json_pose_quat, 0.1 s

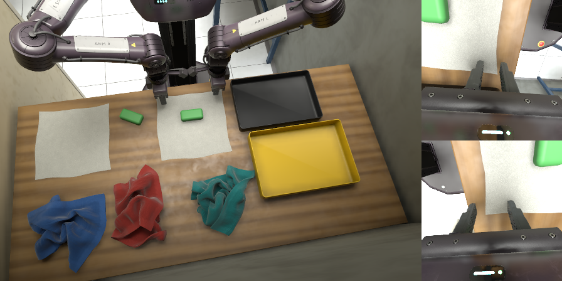R 300 -90 36, 0 0 -100, 100 0 0, 53. L 299 110 36, 0 0 -100, -100 0 0, 28. Base. Camera 838 -23 1012, -32 8 -94, 15 99 3
{"right": {"position": [0.300, -0.090, 0.036], "rotation": [0.001, 0.709, 0.706, 0.000], "gripper": 0.053}, "left": {"position": [0.299, 0.110, 0.036], "rotation": [0.001, 0.707, -0.708, 0.001], "gripper": 0.028}, "base": [0.000, 0.000, 0.000]}

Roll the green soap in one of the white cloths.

{"right": {"position": [0.300, -0.090, 0.035], "gripper": 0.048}}
